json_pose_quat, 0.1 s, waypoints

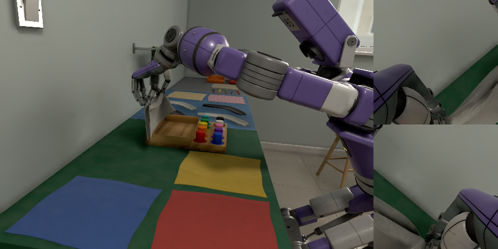R 712 -79 187, 2 0 -100, 99 13 2, 0, tips 17 38 124, 22 51 126, 5 47 125, -13 47 122. L 712 101 188, 2 0 -100, -99 13 -2, 0, tips 16 -40 125, 22 -51 126, 6 -49 124, -13 -47 122. Base. Camera 460 949 385, 13 -95 -29, -99 -15 6
{"right": {"position": [0.712, -0.079, 0.187], "rotation": [0.007, 0.658, 0.753, 0.009], "gripper": 0.000, "thumb": [0.017, 0.038, 0.124], "index": [0.022, 0.051, 0.126], "middle": [0.005, 0.047, 0.125], "ring": [-0.013, 0.047, 0.122]}, "left": {"position": [0.712, 0.101, 0.188], "rotation": [0.008, -0.660, 0.751, -0.006], "gripper": 0.000, "thumb": [0.016, -0.040, 0.125], "index": [0.022, -0.051, 0.126], "middle": [0.006, -0.049, 0.124], "ring": [-0.013, -0.047, 0.122]}, "base": [0.000, 0.000, 0.000]}

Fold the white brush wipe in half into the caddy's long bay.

{"right": {"position": [0.706, -0.137, 0.187], "rotation": [0.001, 0.659, 0.752, 0.001], "thumb": [0.022, 0.078, 0.100], "index": [0.017, 0.023, 0.111], "middle": [0.005, 0.036, 0.118]}, "left": {"position": [0.705, 0.044, 0.188], "thumb": [0.022, -0.082, 0.099], "index": [0.018, -0.023, 0.111], "middle": [0.005, -0.037, 0.118]}}
